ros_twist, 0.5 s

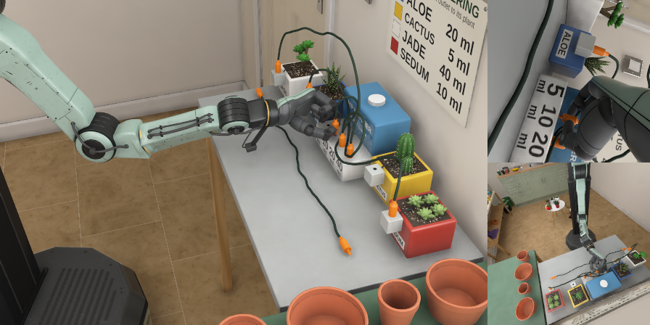R 875 47 79, 90 -30 -31, 36 92 17, 1, tips 22 42 128, 24 70 130, 8 54 75, -14 51 67. Camera 792 -1160 907, -10 79 -61, 99 9 -5

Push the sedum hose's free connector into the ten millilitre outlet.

twist: {linear: {x: 0.000, y: 0.000, z: -0.010}, angular: {x: 0.00, y: 0.00, z: 0.00}}
gripper: {position: 0.000}
thumb: {thumb_x: -0.001, thumb_y: 0.004, thumb_z: -0.004}
index: {index_x: 0.001, index_y: -0.002, index_z: -0.004}
middle: {middle_x: 0.000, middle_y: 0.000, middle_z: 0.000}
ring: {ring_x: 0.000, ring_y: 0.000, ring_z: 0.000}
